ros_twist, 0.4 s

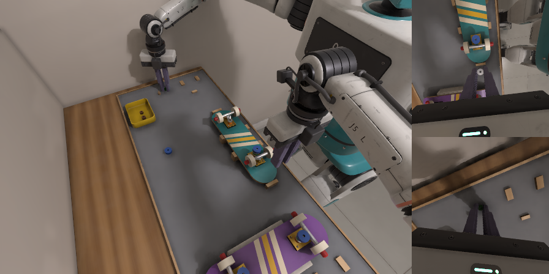R 501 -437 23, 0 0 -100, -91 41 0, 13. L 306 105 143, 0 0 -100, -99 -10 0, 17. Base. Camera 564 297 588, -19 -58 -79, -94 34 -2

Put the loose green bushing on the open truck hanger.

right_twist: {linear: {x: -0.003, y: 0.006, z: 0.081}, angular: {x: 0.00, y: 0.00, z: 0.09}}
right_gripper: {position: 0.000}
left_twist: {linear: {x: 0.000, y: 0.000, z: 0.000}, angular: {x: 0.00, y: 0.00, z: 0.00}}
left_gripper: {position: 0.000}
cmd_vel: {linear: {x: 0.000, y: 0.000}, angular: {z: 0.000}}
